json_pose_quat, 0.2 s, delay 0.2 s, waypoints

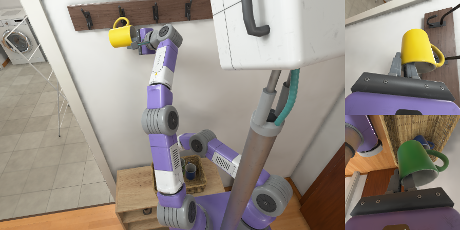R 432 93 284, 3 -45 -89, 100 6 0, 13. L 591 271 1019, 66 67 -34, 48 -3 88, 14. Camera -296 210 1417, 73 -8 -68, -15 -99 -4
{"right": {"position": [0.432, 0.093, 0.284], "rotation": [0.171, 0.668, 0.706, -0.160], "gripper": 0.013}, "left": {"position": [0.591, 0.271, 1.019], "rotation": [0.117, 0.445, 0.687, 0.562], "gripper": 0.014}}

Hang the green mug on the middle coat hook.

{"right": {"position": [0.431, 0.093, 0.285], "rotation": [0.173, 0.669, 0.706, -0.159], "gripper": 0.000}, "left": {"position": [0.610, 0.270, 1.008], "rotation": [0.118, 0.444, 0.685, 0.565], "gripper": 0.000}}
